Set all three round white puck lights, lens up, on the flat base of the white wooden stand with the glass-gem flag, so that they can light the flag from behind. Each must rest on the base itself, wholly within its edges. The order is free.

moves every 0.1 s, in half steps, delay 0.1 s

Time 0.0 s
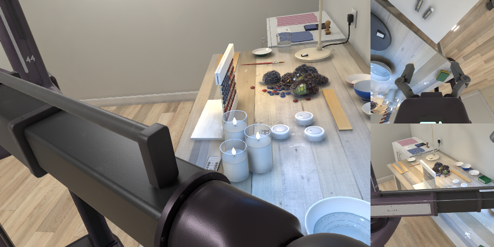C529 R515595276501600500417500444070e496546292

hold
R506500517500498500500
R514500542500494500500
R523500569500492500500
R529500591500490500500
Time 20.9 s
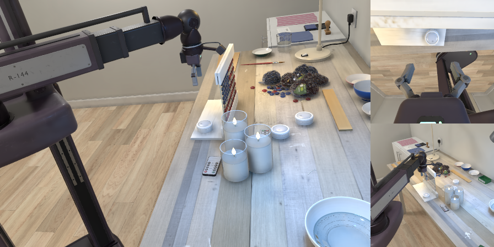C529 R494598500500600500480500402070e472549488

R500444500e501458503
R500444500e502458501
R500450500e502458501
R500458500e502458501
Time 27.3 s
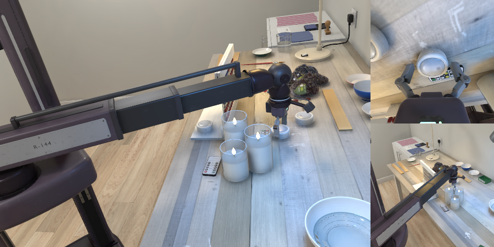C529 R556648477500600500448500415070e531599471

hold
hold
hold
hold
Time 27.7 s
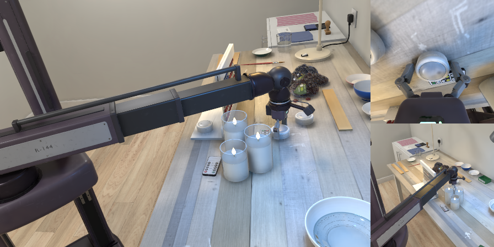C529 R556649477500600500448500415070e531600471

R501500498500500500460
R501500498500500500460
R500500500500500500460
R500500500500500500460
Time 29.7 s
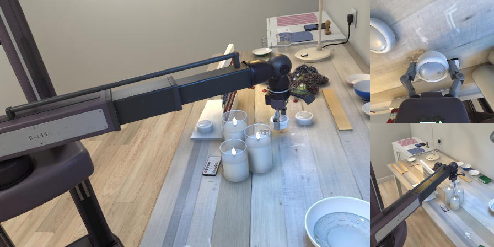C529 R555636477500600500448500415059e531588470

R502442501e502458501
R500444500e500456500
R500440500e500456500
R501442498e500458500
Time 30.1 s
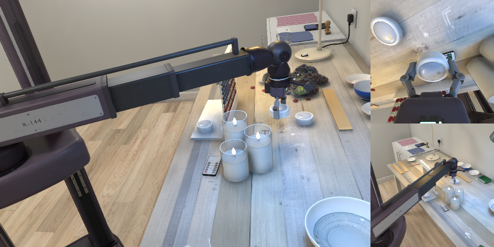C529 R556626477500600500448500415059e531578471

R501442498e500458500
R500442500e500456500
R500442500e500456500
R500442500e500458500
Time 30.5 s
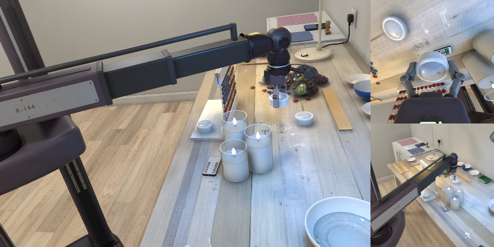C529 R556616477500600500448500415059e531568470

R500444500e500458500
R500444500e500456500
R500442500e500458500
R500442500e500458500
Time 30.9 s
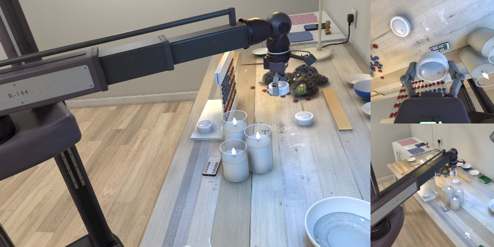C529 R556608477500600500448500415059e531560471

R500442500e500458500
R498442499e498456499
R498444499e498458499
R500442500e500456500
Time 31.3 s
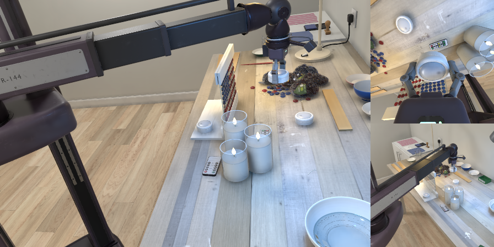C529 R555597477500600500448500415059e531548470

R500442500e500456500
R501444498e500458500
R501450498e500458500
R500458500e500458500
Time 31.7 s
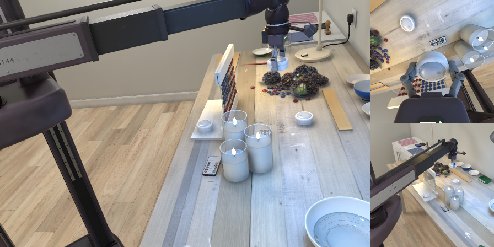C529 R556586477500600500448500415059e531538470

R500472500e500472500
R500486500e500486500
hold
hold
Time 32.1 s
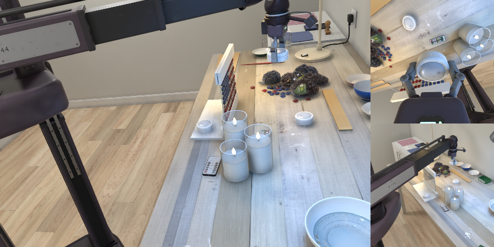C529 R556582477500600500448500415059e531534470

R482500523500498500500
R464500548500494500500
R448498568500490500500
R439500581500488500500
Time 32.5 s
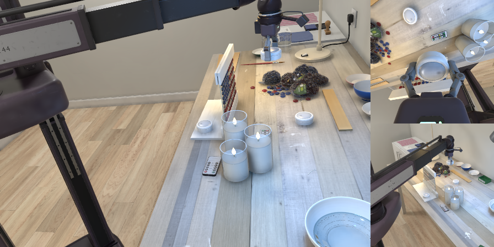C529 R549582486500600500452500412059e525534479

R433500590500486500500
R429500595502486501500
R426498598502486501500
R426498598500484500500
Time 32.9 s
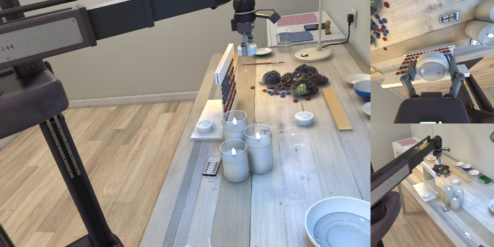C529 R533583507500600500461500408059e510534497

R428500597500484500500
R429500595502486501500
R430500593502486501500
R434500588502486501500
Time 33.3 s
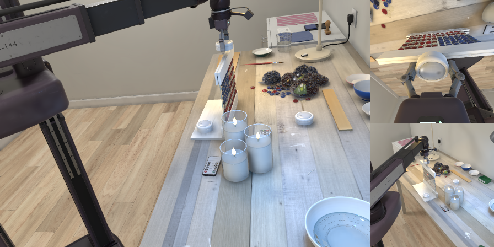C529 R517582528500600500472500404059e496534515

R445500577502488501500
R455500562500492500500
R470498540500494500500
R483498521
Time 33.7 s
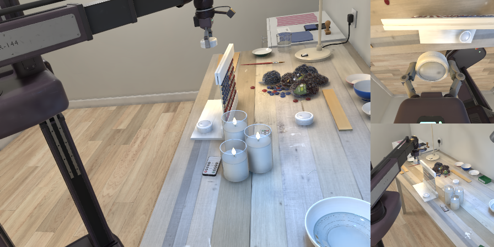C529 R507583542501600500479500402059e487534527

R495500509
hold
R500500500
hold
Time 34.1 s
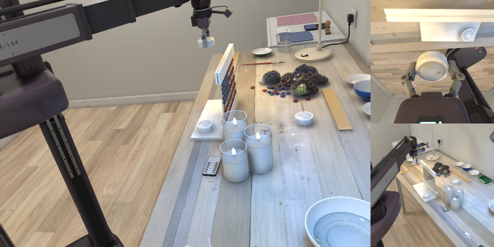C529 R506583544500600500480500402059e486534528

hold
R501504498
R501512498e500514500
R500522500e500524500
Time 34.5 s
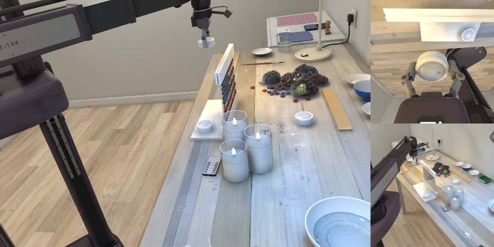C529 R506584544500600500480500402059e486535528

R500532500e500532500
R500540500e500540500
R500548500e500542500
R500554500e500544500
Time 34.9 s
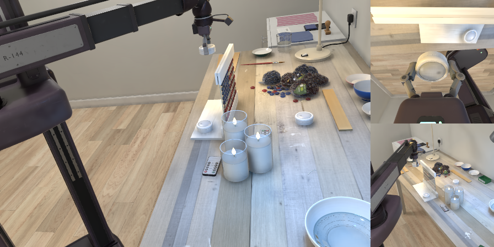C529 R506592544500600500480500402059e486543528

R500556500e500544500
R501554498e500544500
R501556498e500544500
R500554500e500542500
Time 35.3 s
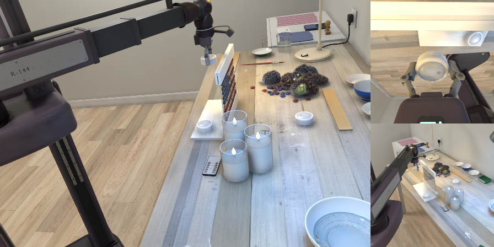C529 R506602544500600500480500402059e486553528

R500554500e500542500
R500556500e500542500
R500558500e500544500
R500556500e500542500
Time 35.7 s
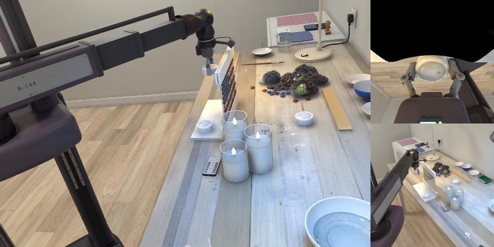C529 R506612544500600500480500402059e486563528

R500556500e500544500
R500556500e500544500
R500554500e500544500
R501556498e501542498
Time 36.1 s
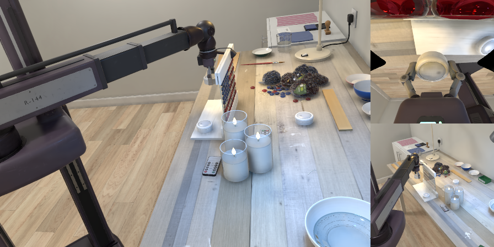C529 R506622544500600500480500402059e486573528

R501554498e501544498
R500554500e500542500
R498556499e500544500
R500556500e500542500
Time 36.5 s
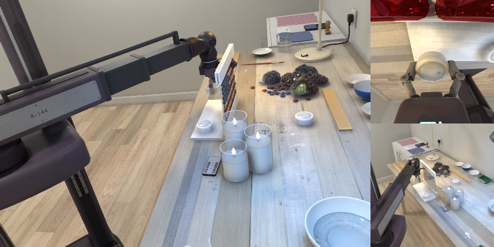C529 R506632544500600500480500402059e486583528

R500556500e502544501
R500554500e502544501
R500548500e500542500
R500540500e500542500
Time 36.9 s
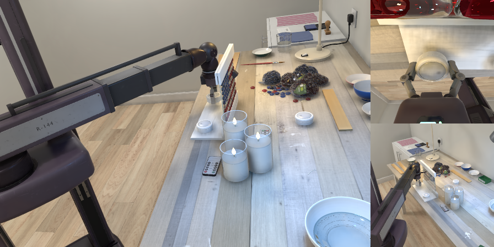C529 R506642544500600500480500402059e486593528

R500528500e500530500
R501514498e501514498
hold
hold
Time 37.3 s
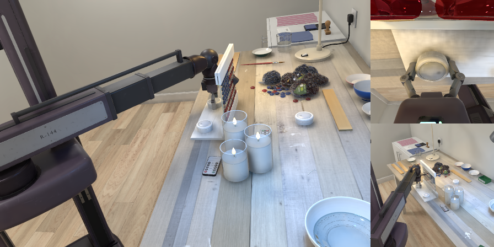C529 R506646544500600500480500402059e486597528

R500498500500500500511
hold
hold
hold
